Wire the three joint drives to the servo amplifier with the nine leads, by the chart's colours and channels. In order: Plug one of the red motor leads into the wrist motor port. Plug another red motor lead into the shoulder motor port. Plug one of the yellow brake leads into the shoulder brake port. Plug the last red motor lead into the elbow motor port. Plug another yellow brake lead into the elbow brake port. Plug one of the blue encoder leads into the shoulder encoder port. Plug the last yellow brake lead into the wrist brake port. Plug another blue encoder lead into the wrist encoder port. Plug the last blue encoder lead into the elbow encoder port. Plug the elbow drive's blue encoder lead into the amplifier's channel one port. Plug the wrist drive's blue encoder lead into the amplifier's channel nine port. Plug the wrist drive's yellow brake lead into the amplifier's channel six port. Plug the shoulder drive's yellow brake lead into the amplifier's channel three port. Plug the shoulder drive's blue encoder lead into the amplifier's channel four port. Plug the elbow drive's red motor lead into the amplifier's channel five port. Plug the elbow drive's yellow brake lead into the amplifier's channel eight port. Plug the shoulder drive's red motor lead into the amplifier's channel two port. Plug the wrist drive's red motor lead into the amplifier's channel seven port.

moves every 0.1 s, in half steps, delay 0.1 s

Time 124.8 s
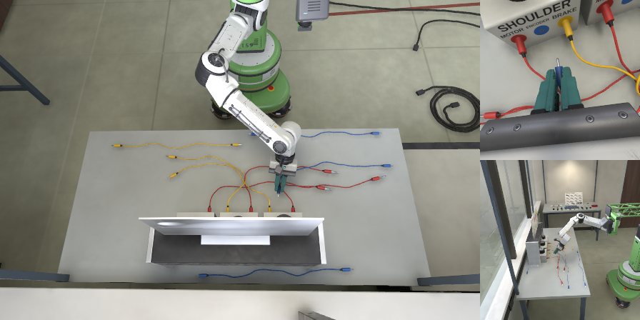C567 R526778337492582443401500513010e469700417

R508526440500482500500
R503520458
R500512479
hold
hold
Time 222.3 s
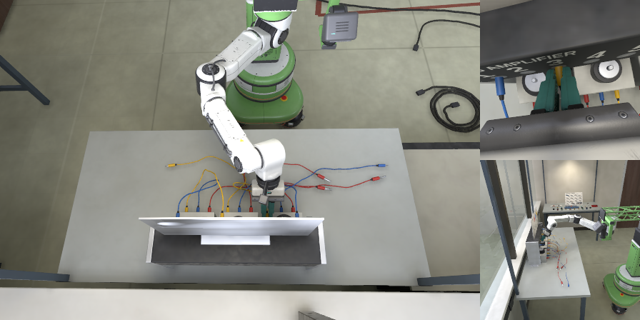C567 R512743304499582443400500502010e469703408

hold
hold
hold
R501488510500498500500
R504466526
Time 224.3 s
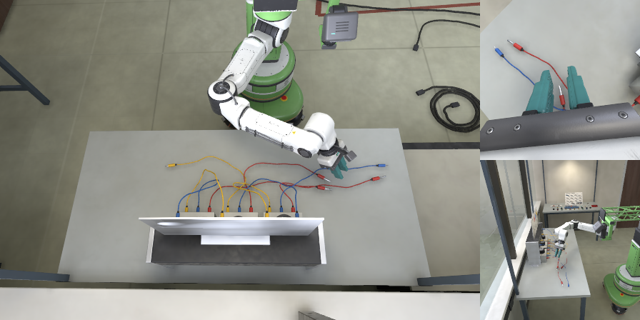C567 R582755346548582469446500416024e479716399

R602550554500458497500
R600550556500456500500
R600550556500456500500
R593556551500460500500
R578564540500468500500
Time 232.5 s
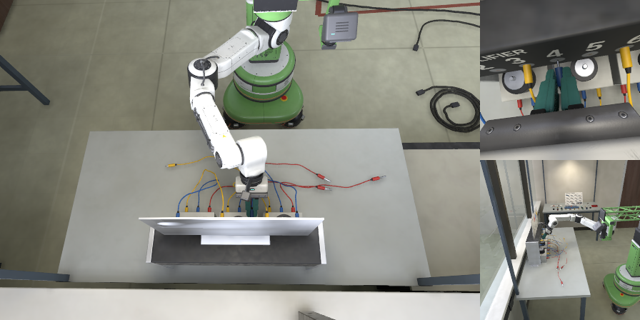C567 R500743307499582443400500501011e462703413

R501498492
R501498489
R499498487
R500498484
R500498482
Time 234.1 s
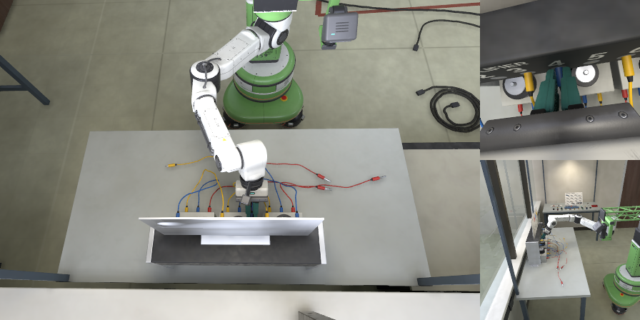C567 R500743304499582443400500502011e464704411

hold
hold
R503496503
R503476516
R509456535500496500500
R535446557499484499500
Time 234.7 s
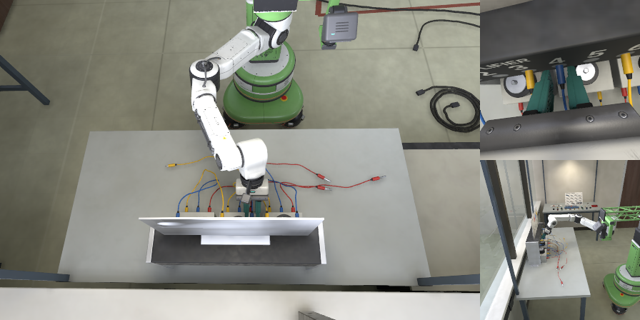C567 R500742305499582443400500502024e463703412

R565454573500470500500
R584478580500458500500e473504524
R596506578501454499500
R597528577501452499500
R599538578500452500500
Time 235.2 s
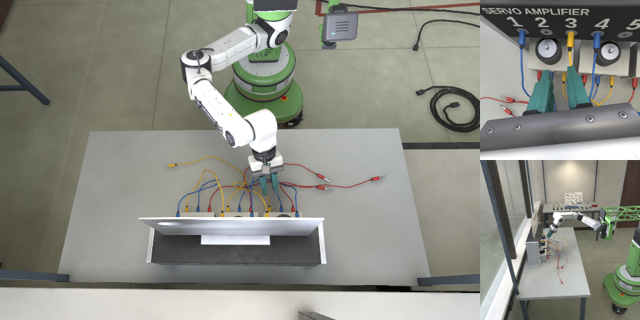C567 R517733324515582444404500474024e456700420

R597546577500454500500
R596552575501454499500
R593554575501454499500
R592554576501456499500
R590556575501456499500
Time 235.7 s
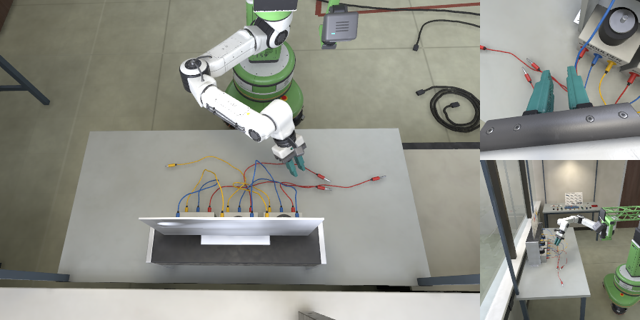C567 R542745345536582456423500436024e454711419

R585562572500458500500
R565582555500468500500
R540602536501480499500
R517608517501490499500
R505602506
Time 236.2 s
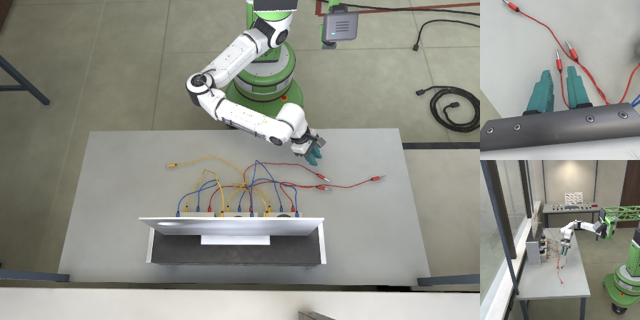C567 R561766361549582469447500415024e458725414

R500580500
R500554500
R499526501
hold
hold
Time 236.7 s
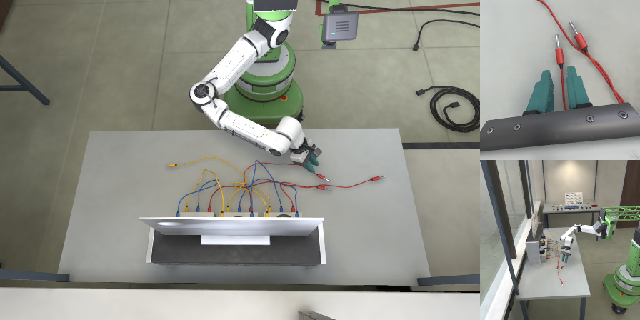C567 R562784362549582470448500414024e458736415

hold
hold
R509506492
R521514484
R531524481500502500500
R532528479
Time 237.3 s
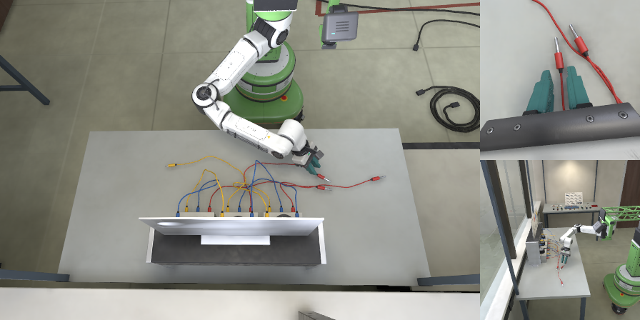C567 R564786360549582470448500415024e460736413

R529528482
R521526487
R512522492
R506516498
hold
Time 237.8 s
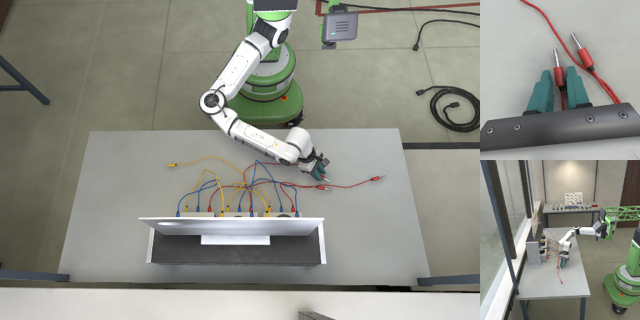C567 R570794356549582470447500415024e467740409

hold
R500500500
R500500500500500500476
hold
hold
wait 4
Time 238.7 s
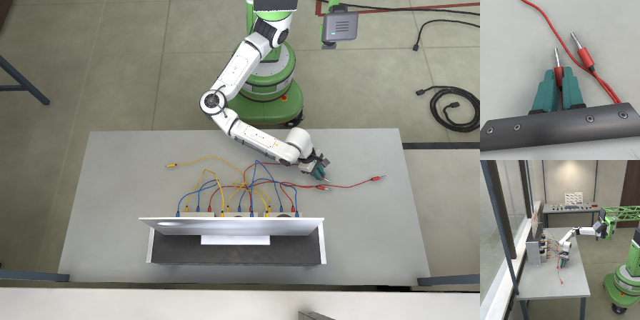C567 R570794356549582470447500415013e467741409

hold
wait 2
R500474500
R496442498500502500500
R483412493500506500500
R472394487500510500500
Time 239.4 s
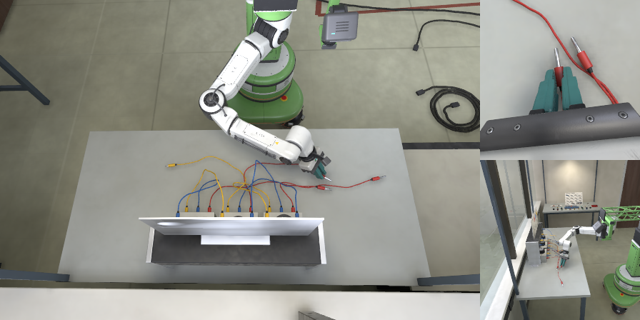C567 R570788356549582470447500415013e466738409

R463386485500514500500
R456386483500516500500
R449390481500518500500
R445394477500520500500
R431404473500526500500
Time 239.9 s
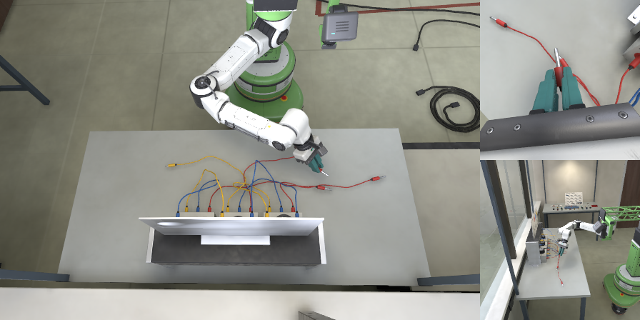C567 R559759352544582463436500423013e461720412

R418416468500530500500
R403436463500534500500
R392452459501538501500
R385472458500542503500e472476538
R382484457499544501500e477488531
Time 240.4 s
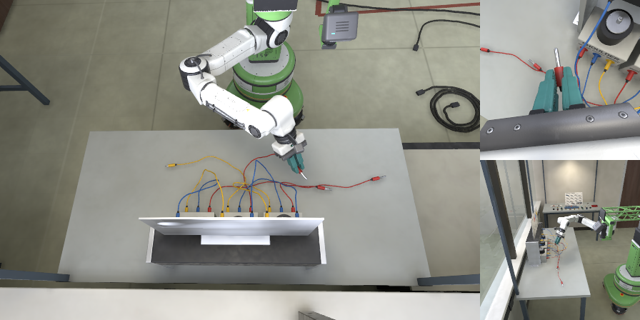C567 R536739343532582453417501444013e454707420

R382498457500544500500e477492531
R379504457500542500500
R379508457499542501500
R384506456499542501500
R403512445499536501500
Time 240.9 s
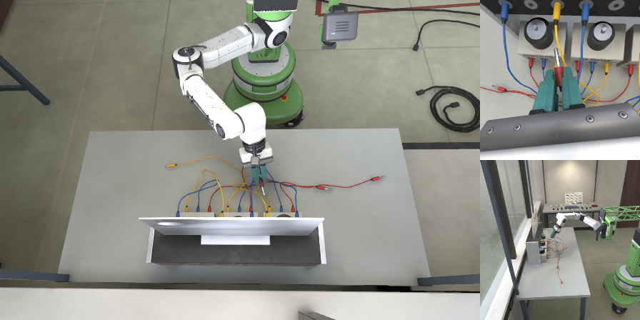C567 R504738331511582444402500481013e448704428

R427518436500526500500
R460520439500514500500
R484514455499506501500
R499508474
hold
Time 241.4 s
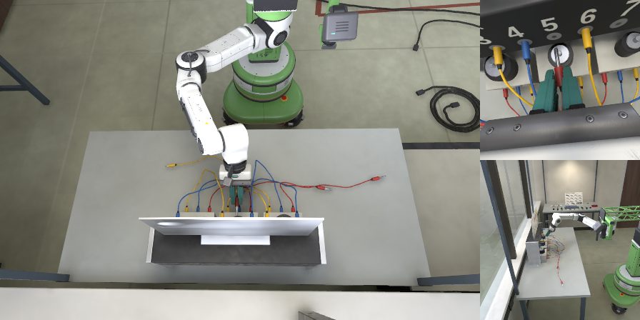C567 R488742316499582443400500502013e452706423

hold
hold
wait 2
R500500497
R501500492
R501502489
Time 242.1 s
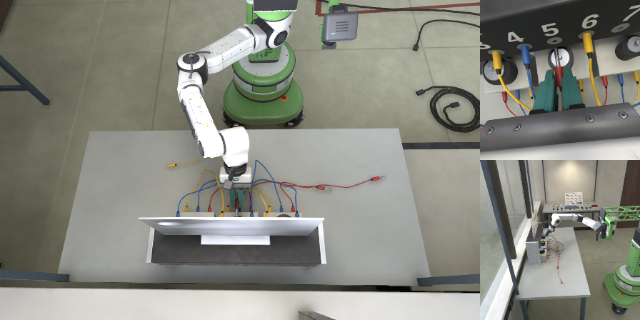C567 R488743315499582442400500502013e452706422

R501500489
R501500489
R501498489
R499500490
R499498493
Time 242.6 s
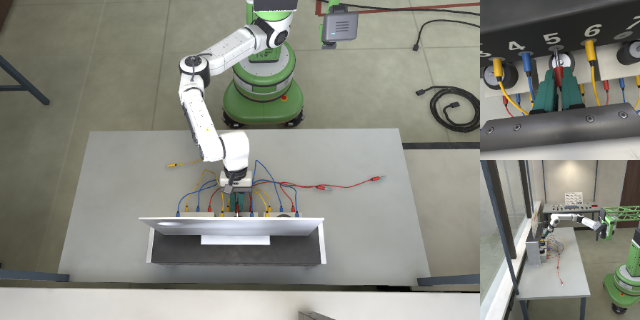C567 R488743312499582443400500502013e454707420

R500498494
R500498494
R501498492
R501498489
R501498489
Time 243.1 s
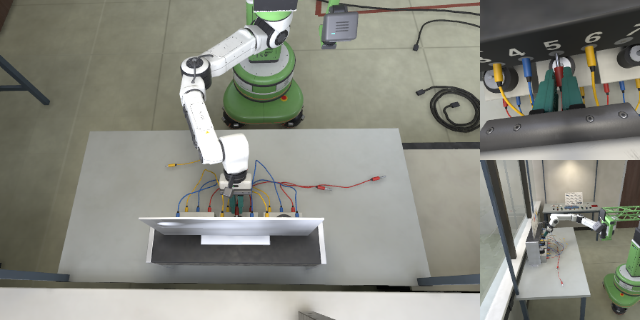C567 R488743310499582443400500502013e456707418

R501498486
R501498486
R501498486
R501498486
R501500483
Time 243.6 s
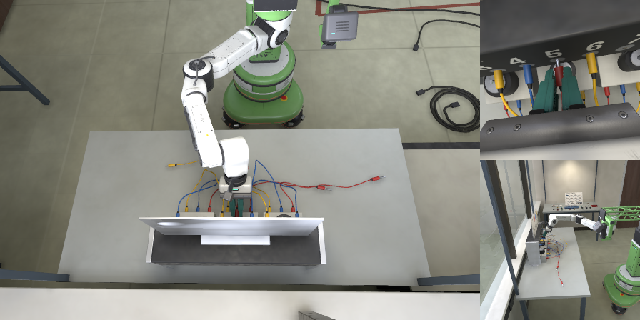C567 R488743307499583444400500502013e458707416

R500500479
R500500476
hold
hold
R500498494
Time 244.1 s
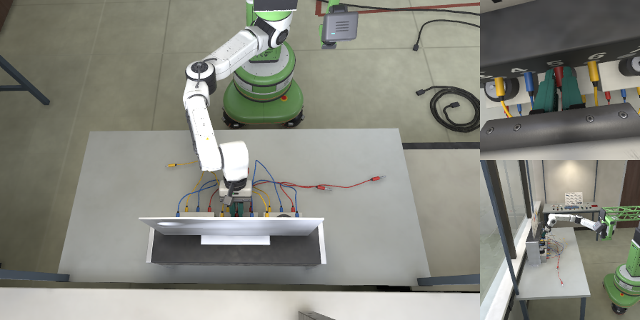C567 R488743305499583444400500502013e460707414

R501498499
R501498501
R501498504
hold
hold
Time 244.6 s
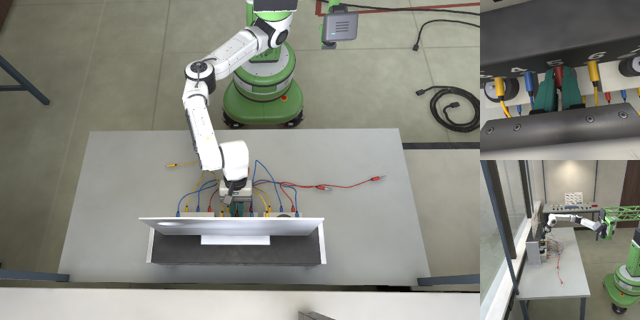C567 R488743305499582442400500502013e459707415

R500498500500500500500
hold
hold
hold
R501498501500500500511
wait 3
R499500501
hold
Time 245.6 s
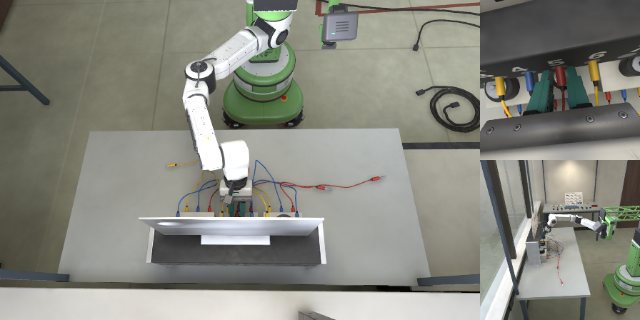C567 R488743305499582443400500502024e459707415

R500498503
R499480517
R495460537500504500500
R469460562500518500500
R443476583501536499500
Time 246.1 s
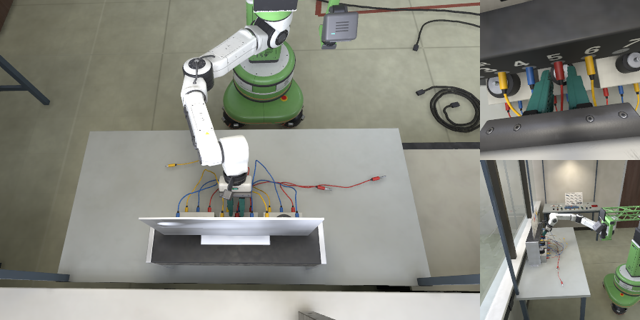C567 R487739308498582442400500503024e457705417

R422496593501550499500
R416510593501556499500
R411516592501556501500
R411518592501558501500
R412524594501558499500
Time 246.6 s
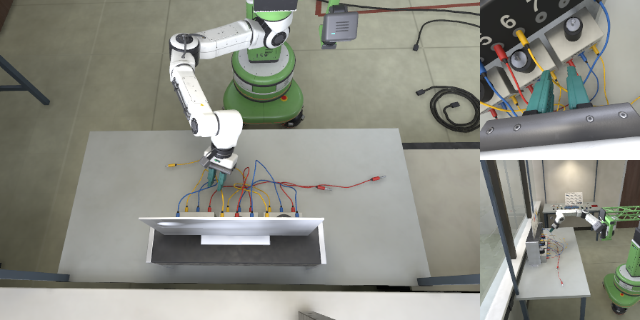C567 R468738331475582448410500544024e446696436

R412532594501558499500
R414542593501556501500
R419552590501554501500
R427566583501550499500
R435578574501544499500
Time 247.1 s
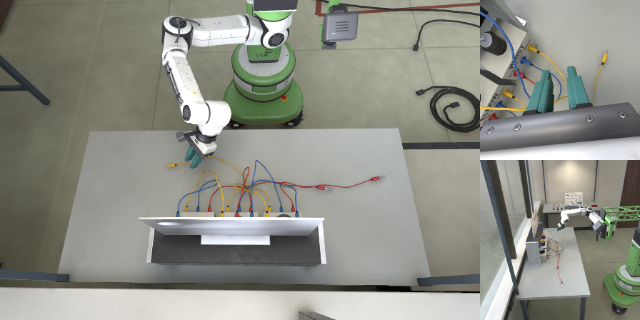C567 R445747356452582467444500583024e439693450

R444592563501538501500
R453600555501534501500
R461600543500526500500
R467594532500518500500
R476576518500510500500
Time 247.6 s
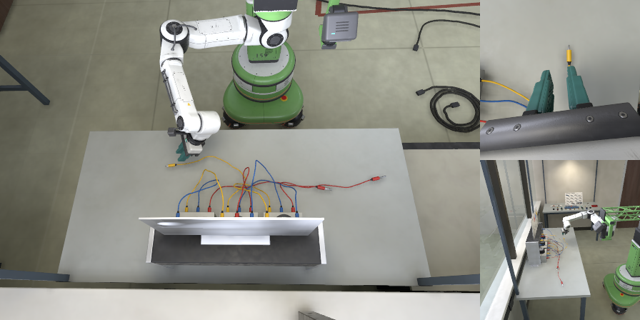C567 R430772372444582485475500597024e434704456

R485554508500506500500
R493528501
R499508499
hold
hold
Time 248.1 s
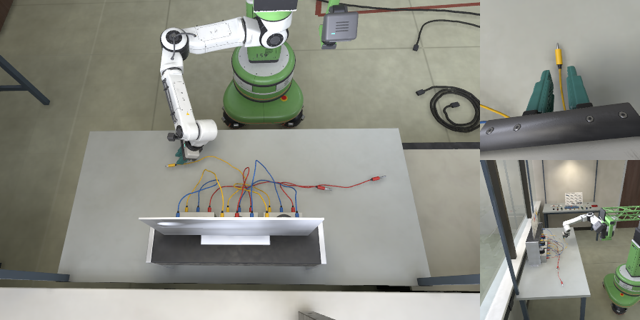C567 R426784374444582488480500598024e433712456

R490506498
R478514496501504499500
R468524494501506499500
R465528494500506500500
R469528495499506501500
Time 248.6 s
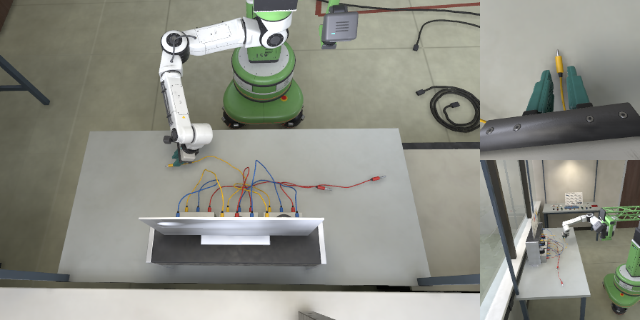C567 R421788373444582491483500599024e433714455

R478526496
R487522498
R493514498
R497506500500500500500
R500502500
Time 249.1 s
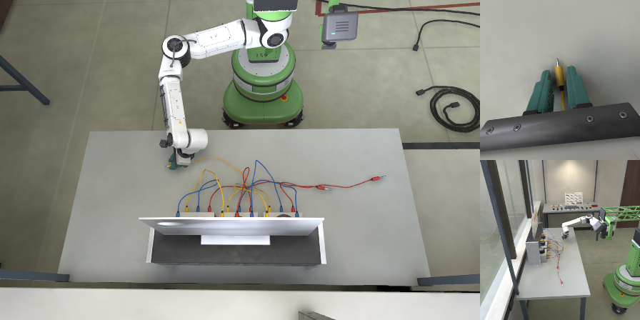C567 R417794372443582491485500599024e433718454

R500500500500500500476
hold
hold
hold
hold
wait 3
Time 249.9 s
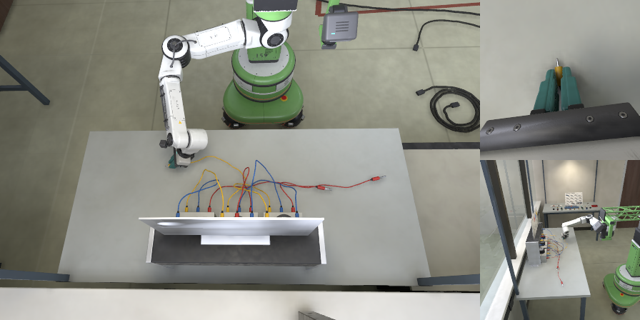C567 R417794372443582491485500599011e433718454

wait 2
R500474500
R500444500
R500412500
R500394497
R507386486500490500500
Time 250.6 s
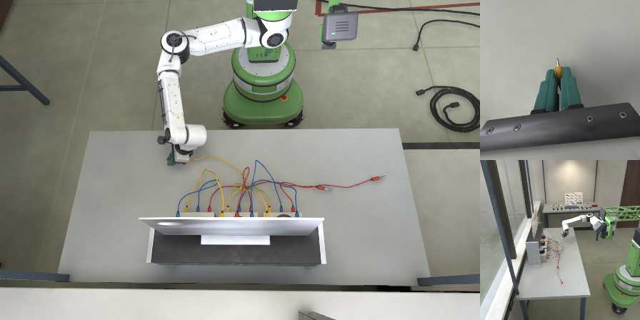C567 R417783372443582491485500599010e433712455

R516390473500478500500
R530402452500464500500
R539414436500452500500
R544422429500446500500
R545422430500444500500
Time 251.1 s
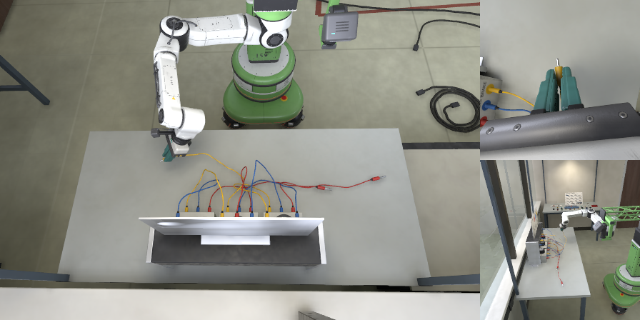C567 R423756362447582478461500592010e436699456

R547424429500444500500
R547428429500446500500
R548434431499446501500
R548440433497446500500
R548454433499444499500
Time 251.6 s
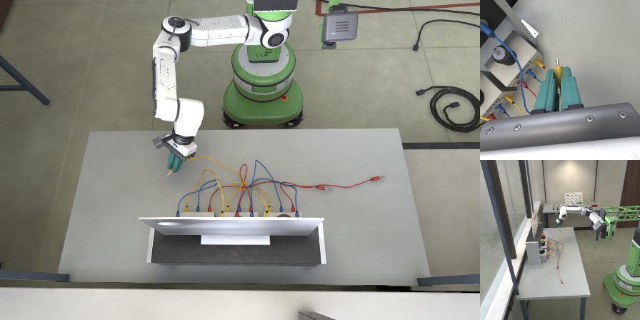C567 R435736344465582455421499561010e439695450

R548472433500444500500
R548506433500446500500
R547538432500448500500
R537554427497458500500
R524552428497472500500
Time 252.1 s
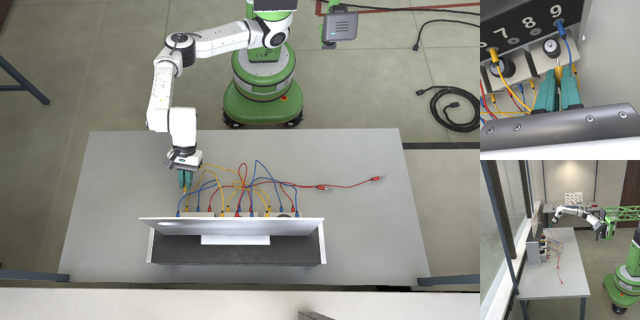C567 R448734326491583444401500515010e442703438

R512538438499484501500
R504522456
R500508479
R499500493
hold
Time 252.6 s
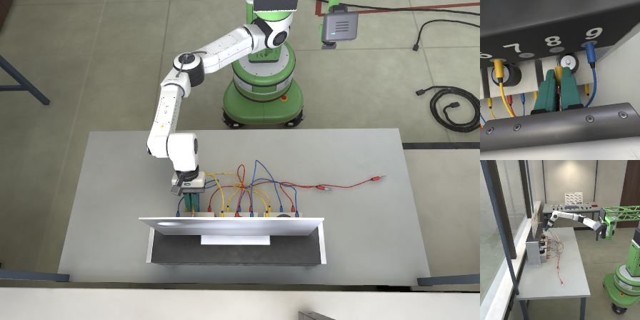C567 R452743312499582443400500501010e448711426

hold
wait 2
R500500500
R500500494
R499500490
R499500487
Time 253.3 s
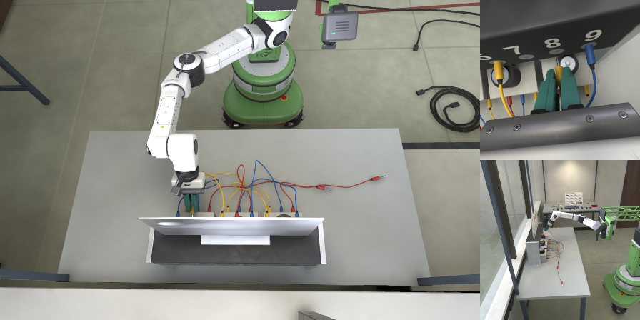C567 R452743311499582443400500501010e449711426

R499500490
R499500490
R499500490
R501498492499500499500
R499498493
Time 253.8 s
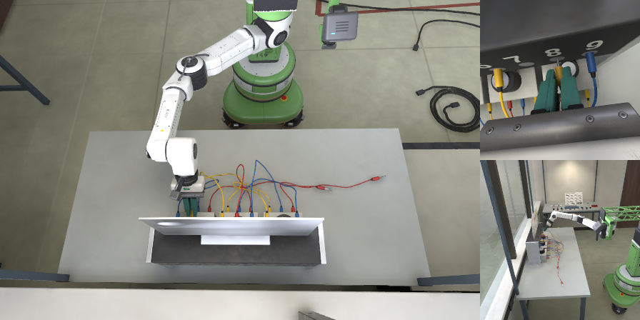C567 R452743308499582443400500501010e451711423

R499498490
R499498487
R499498487
R499498487
R500498484
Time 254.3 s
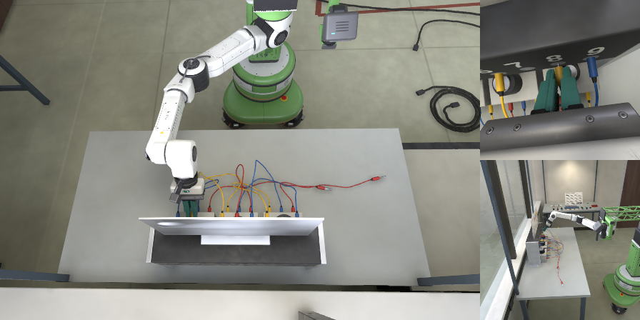C567 R452743307500582443400501501010e453711421

R500498484
hold
R499498496
R500498500
R500498503
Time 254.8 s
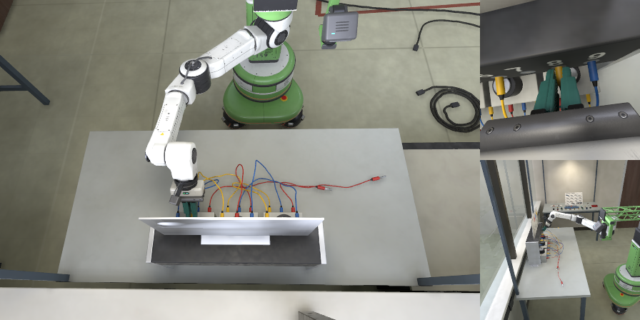C567 R452743305500582443400500501010e454711419

hold
R500498503
hold
hold
R500498503501500499514
hold
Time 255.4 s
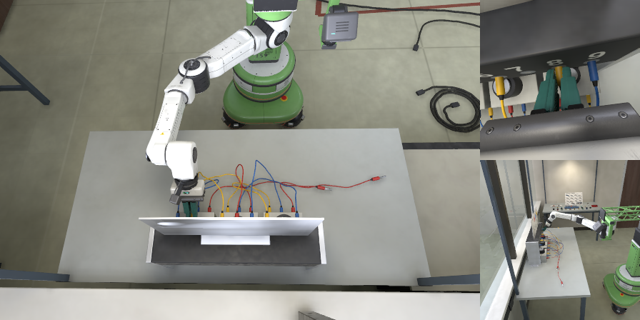C567 R452743305500582442400500501010e453711420

hold
hold
hold
hold
hold
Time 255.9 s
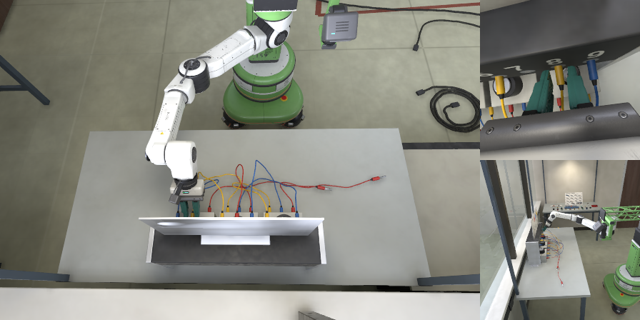C567 R451743306500582443400501502024e453711420

hold
R502488509
R506468524
R526454536500492500500
R567458539500478500500
R605472538500466500500
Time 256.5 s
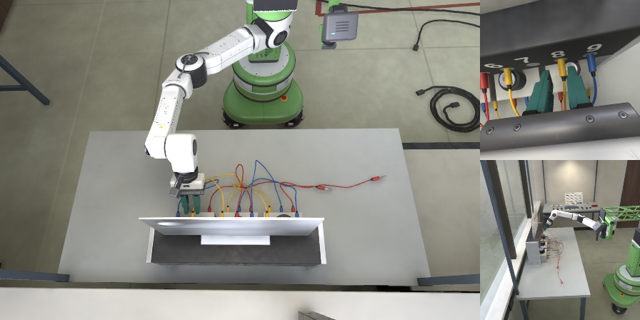C567 R454737310501582443400501499024e450708424

R623486533500460500500
R627494529500458500500
R630498526500458500500
R630496526500458500500
R629500528501458499500
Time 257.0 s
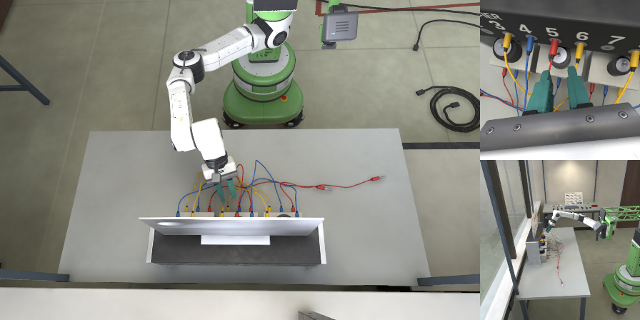C567 R485733319520582446406500465024e449708426

R629502528501458499500
R629506528500458500500
R627512529500458500500
R626518530501458499500e535530458
R624524529501458499500
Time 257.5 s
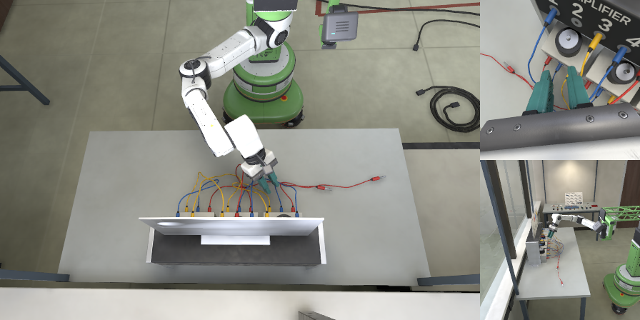C567 R519734327539582458426500432024e455711418

R623530527499460499500
R619536528499460499500
R616542528500460500500
R616546528500462500500
R613550528500464500500
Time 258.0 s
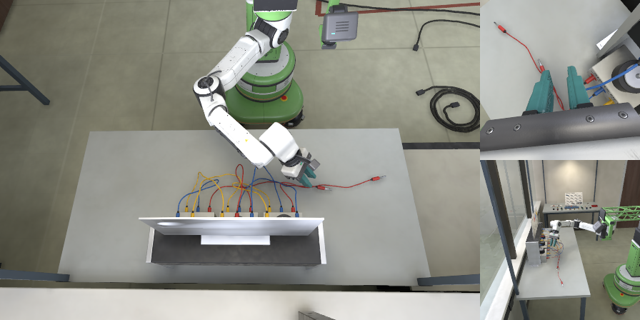C567 R552743335552582475457500410024e467719407

R610556528500464500500
R609558526500464500500
R609558526501464499500
R607558528501464499500
R607558528499464499500
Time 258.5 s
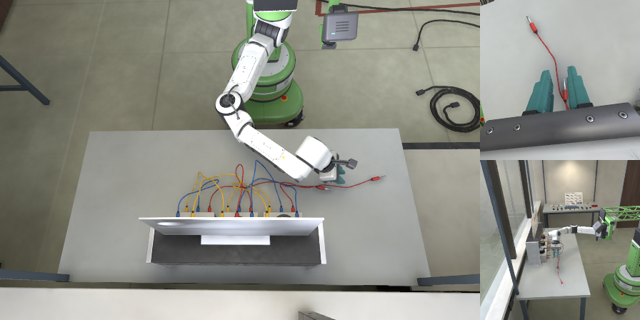C567 R582758342557582494489501401024e486729396

R607558528499464499500
R600562526500466500500
R586568522500472500500
R564566518499482499500
R538556509497490500500
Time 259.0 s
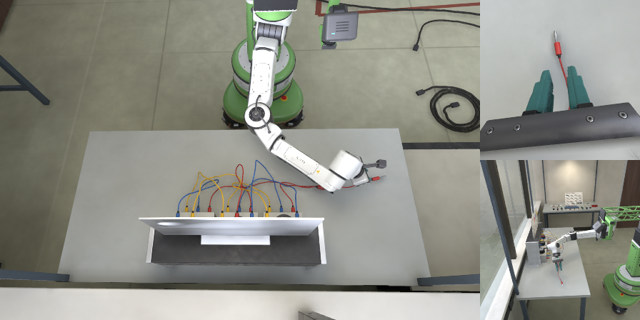C567 R609775349556582513521501402024e510738391

R517538504
R507516502500500500500
hold
hold
hold
